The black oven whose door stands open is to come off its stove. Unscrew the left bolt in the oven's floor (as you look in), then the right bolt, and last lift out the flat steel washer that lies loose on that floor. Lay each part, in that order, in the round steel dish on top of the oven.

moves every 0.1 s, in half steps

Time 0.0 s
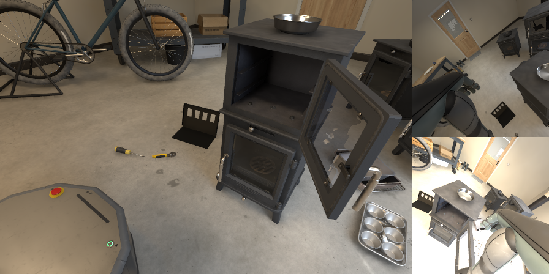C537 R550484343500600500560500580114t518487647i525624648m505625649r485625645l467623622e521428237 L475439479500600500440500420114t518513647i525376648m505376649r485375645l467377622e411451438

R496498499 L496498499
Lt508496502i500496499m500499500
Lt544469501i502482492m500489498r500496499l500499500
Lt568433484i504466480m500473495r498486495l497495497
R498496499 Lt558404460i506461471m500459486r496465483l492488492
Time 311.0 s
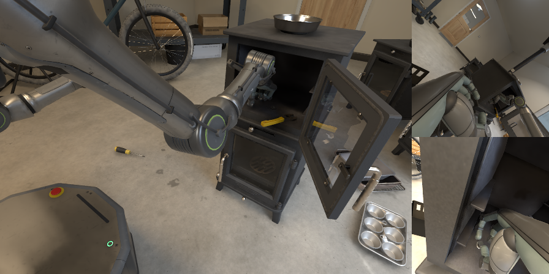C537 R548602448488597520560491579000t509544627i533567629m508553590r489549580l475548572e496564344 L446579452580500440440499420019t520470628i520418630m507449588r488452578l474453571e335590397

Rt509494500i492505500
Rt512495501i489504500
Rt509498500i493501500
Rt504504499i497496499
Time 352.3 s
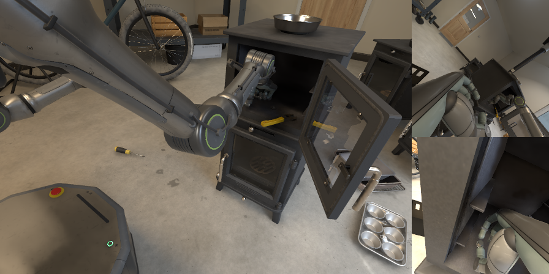C537 R548602448489598519561492579009t519536629i523573629m508554583r489549575l475548567e496564344 L446579452580500440440499420019t520470628i520418630m507449588r488452578l474453571e335590397

Rt503506498i499493498
Rt501510497i501490497
Rt499509497i501490497
hold
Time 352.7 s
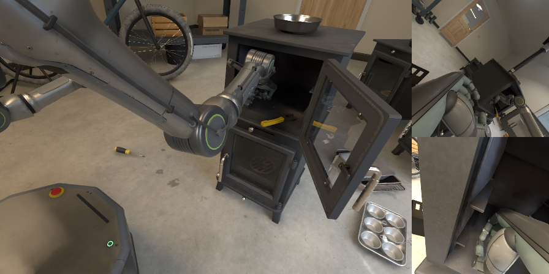C537 R548602448489598519561492579004t521539628i522568629m508554583r489549575l475548567e496564344 L446579452580500440440499420019t520470628i520418630m507449588r488452578l474453571e335590397

Rt498509497i502491497
Rt498510496i503491496
Rt497510496
Rt497511496i503491496
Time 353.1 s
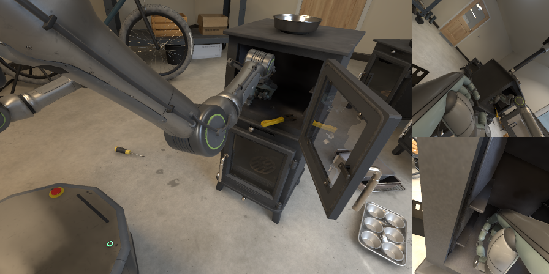C537 R548602448488598519561492579003t518540628i524567629m508554583r489549575l475548567e496564344 L446579452580500440440499420019t520470628i520418630m507449588r488452578l474453571e335590397

Rt498511496i502491496
Rt498512497i501491496
Ri500491496
Rt501509497i499493496
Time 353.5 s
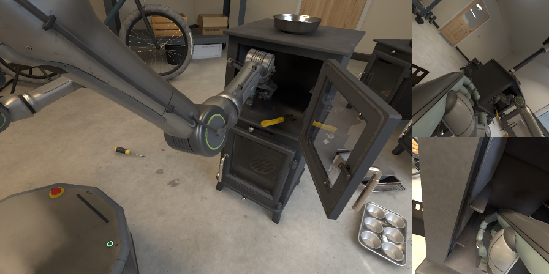C537 R548602448489598519561492579000t513541629i530565629m508554583r489549575l475548567e496564344 L446579452580500440440499420019t520470628i520418630m507449588r488452578l474453571e335590397

Rt500506498i500496498
Rt496501499i502502500
Rt494499499i503504500
Rt497497499i502505500
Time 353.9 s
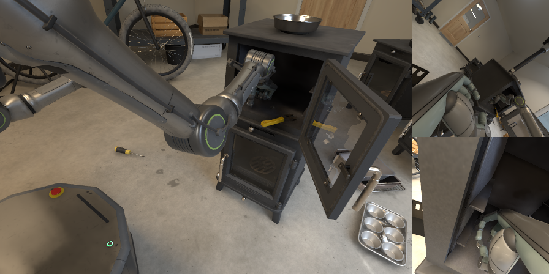C537 R548602448488598519561492579000t510542628i532566629m508554583r489549575l475548567e496564344 L446579452580500440440499420019t520470628i520418630m507449588r488452578l474453571e335590397

Rt504495500i497506500
Rt509496500i492505500
Rt510497500i490504500
Rt499500500i501500500
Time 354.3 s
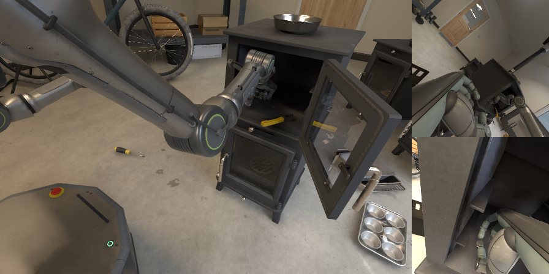C537 R548602448489598519561492579008t517537628i525572629m508554583r489549575l475548567e496564344 L446579452580500440440499420019t520470628i520418630m507449588r488452578l474453571e335590397

Rt502500500i499502501m500499504r500499502l500499502
Rt503499500i496503501m500498505r500498504l500500502
Rt505499500l500500502
Rl500500502
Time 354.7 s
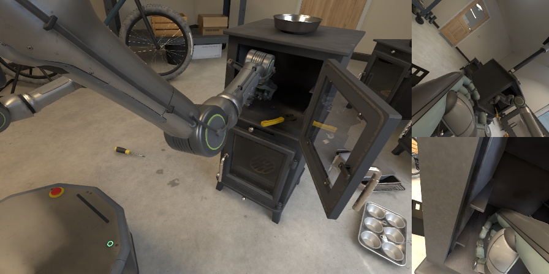C537 R548602448489598519561492579009t520536628i522575630m508552588r489547578l474547569e496564344 L446579452580500440440499420019t520470628i520418630m507449588r488452578l474453571e335590397

R498496499
R498496499503500499500
hold
Rl501499501
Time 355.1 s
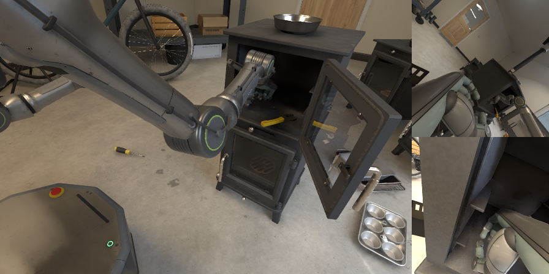C537 R548602448489597520561491579010t520536628i521576630m508552588r489547579l474547570e496564344 L446579452580500440440499420019t520470628i520418630m507449588r488452578l474453571e335590397

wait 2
Rt500503500i500497500
Rt500505500i500495500
Ri500495500
Rt500499500i500495500
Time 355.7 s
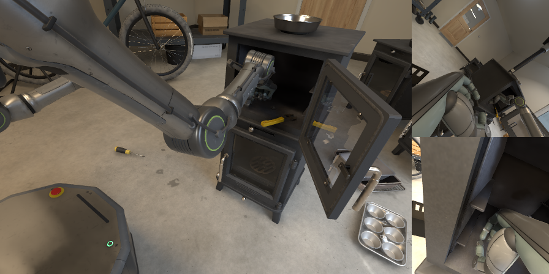C537 R548602448489597520561491579005t520539629i521572630m508552588r489547579l475546571e496565344 L446579452580500440440499420019t520470628i520418630m507449588r488452578l474453571e335590397

Rt501497500i501495500
Rt500499499i500499499
Rt500502498i500498498m500500499r499501499l500500499
Rt501506498i501496497m500500496r500500497l500500497
